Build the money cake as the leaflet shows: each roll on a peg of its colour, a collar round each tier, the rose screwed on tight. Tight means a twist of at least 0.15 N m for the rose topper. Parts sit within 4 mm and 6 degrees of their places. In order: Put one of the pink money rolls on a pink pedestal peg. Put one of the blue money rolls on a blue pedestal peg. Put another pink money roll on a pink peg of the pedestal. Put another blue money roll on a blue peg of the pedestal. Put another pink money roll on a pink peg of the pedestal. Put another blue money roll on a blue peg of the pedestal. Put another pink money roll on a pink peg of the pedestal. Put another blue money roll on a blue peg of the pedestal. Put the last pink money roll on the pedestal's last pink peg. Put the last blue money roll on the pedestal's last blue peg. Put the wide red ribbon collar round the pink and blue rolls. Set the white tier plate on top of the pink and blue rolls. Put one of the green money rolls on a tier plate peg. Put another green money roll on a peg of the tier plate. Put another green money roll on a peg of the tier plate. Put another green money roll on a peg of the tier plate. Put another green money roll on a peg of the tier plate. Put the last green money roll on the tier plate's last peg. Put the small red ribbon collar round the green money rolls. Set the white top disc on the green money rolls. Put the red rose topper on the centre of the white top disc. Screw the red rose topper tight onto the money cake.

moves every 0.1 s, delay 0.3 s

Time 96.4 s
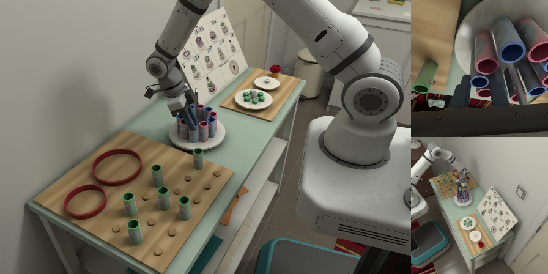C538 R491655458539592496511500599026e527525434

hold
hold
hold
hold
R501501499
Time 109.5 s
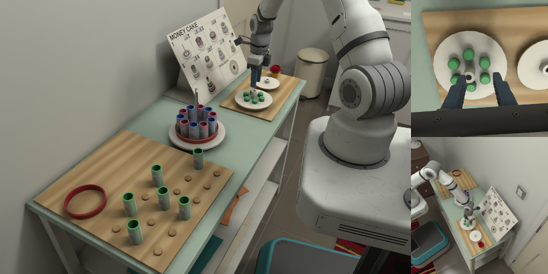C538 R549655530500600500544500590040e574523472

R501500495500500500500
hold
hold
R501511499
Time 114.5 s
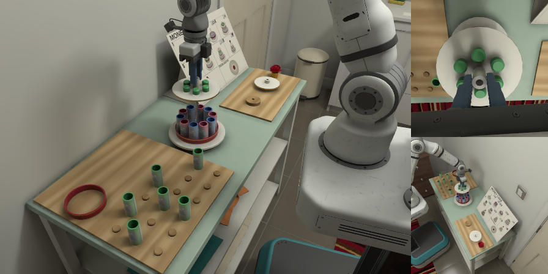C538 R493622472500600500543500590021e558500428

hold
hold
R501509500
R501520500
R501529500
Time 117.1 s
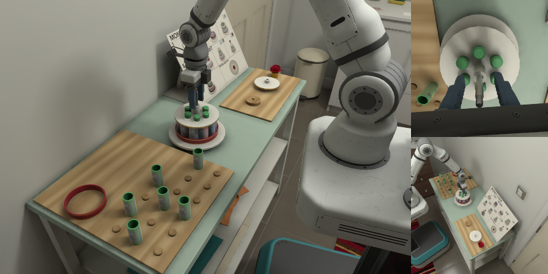C538 R493640472500600500543500590044e548508435

R487476476
R483498466
R489516460
R498524458
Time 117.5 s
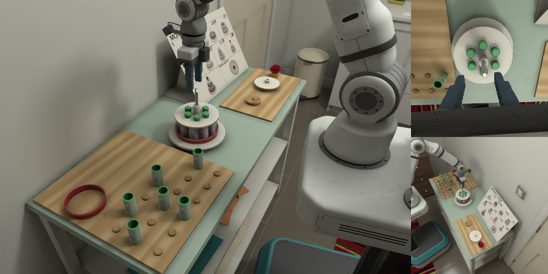C538 R491621469500600500544500590044e557500427

R508527458
R514527460
R518529462
R518531465500501500500
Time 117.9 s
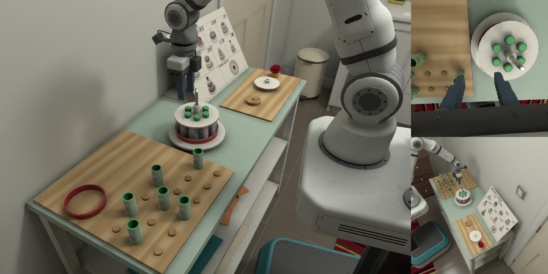C538 R486625453500600500544500590044e554500421

R514533473
R510535481
R507531489
R504525495
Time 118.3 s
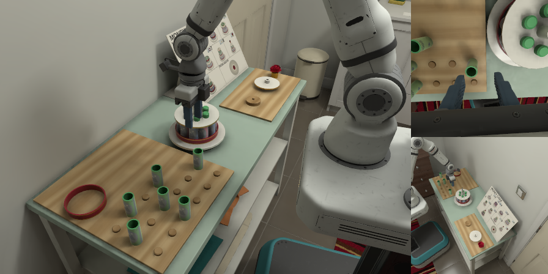C538 R492637436500600501545499589044e550501416

R502514498
hold
hold
hold
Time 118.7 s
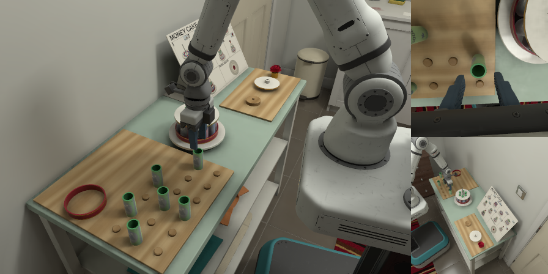C538 R495651431500600500545499589044e541507417

R501509500
R500517500
R500519500
R501515500
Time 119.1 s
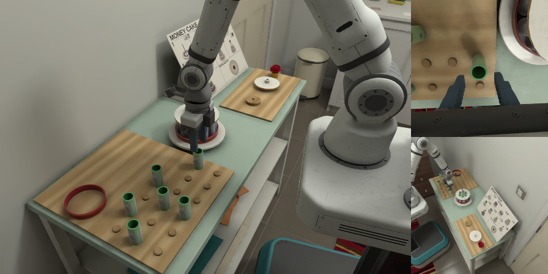C538 R495652431500600500545500589044e540507417

R502509500500500501500
hold
hold
hold
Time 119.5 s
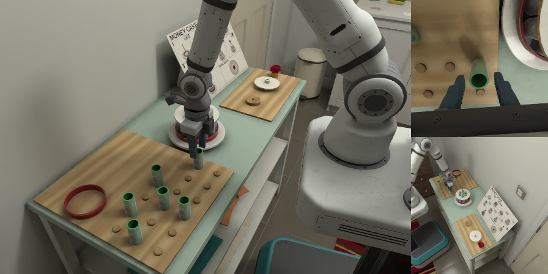C538 R495659431500600500545500589044e535512419

R501500500500500500480
hold
hold
hold
hold
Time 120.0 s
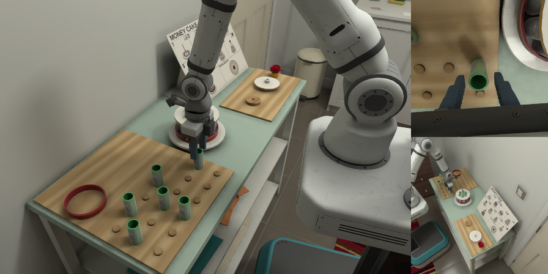C538 R495659431500600500545500589044e534512419

hold
R501493500
R501481500
R500468502
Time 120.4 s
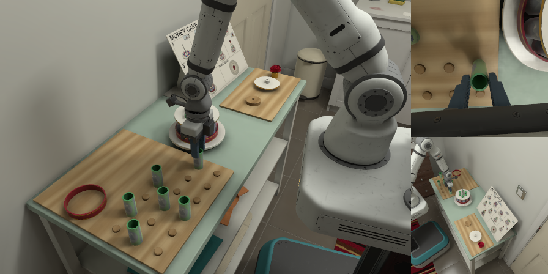C538 R495659431500600500545500589027e534512419

R497459506
R492459516
R486464527
R481473536
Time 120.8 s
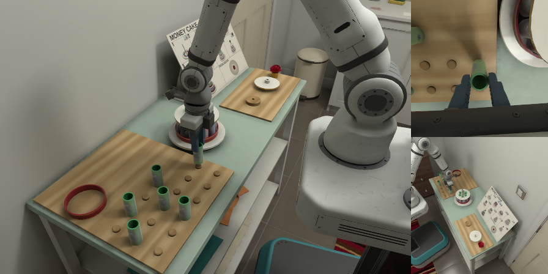C538 R494651431500600500545500589027e540507417

R479482542
R482487546
R487489548500499500500
R495490548
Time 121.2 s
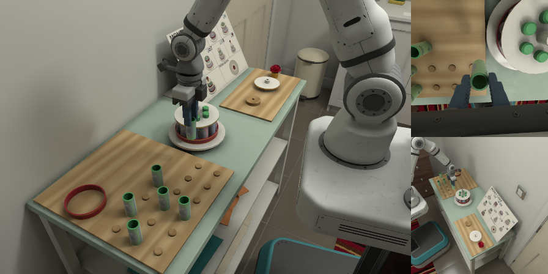C538 R488636442500600500545500589027e549502419

R504491545
R508492538
R510494529
R508496519
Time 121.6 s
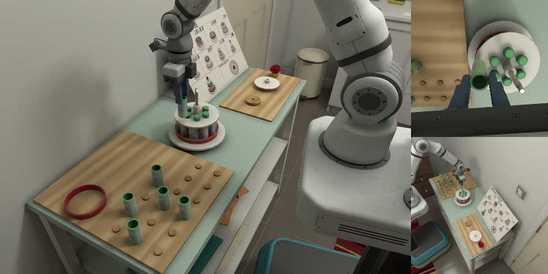C538 R482630462500600500544500590027e548505428

R505498509
hold
hold
hold
